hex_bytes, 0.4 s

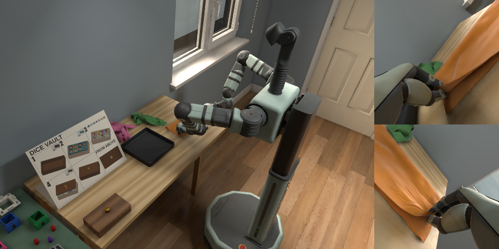R 199 1169 1594, -22 97 14, -79 -26 56, 0, tips 14 36 103, 17 48 105, 3 47 105, -11 43 102. L 46 1173 1410, -28 93 26, 67 38 -64, 0, tips 14 -35 105, 21 -42 106, 4 -38 105, -9 -36 47. Base. Camera 1194, 5 62 79, 100 -8 0

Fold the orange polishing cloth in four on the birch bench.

800800800800800800A977F36FA8317FF8C88197FC8A08118008977FF800800800800800800A027F393A82680F6F88168046DC81880181684E800800800
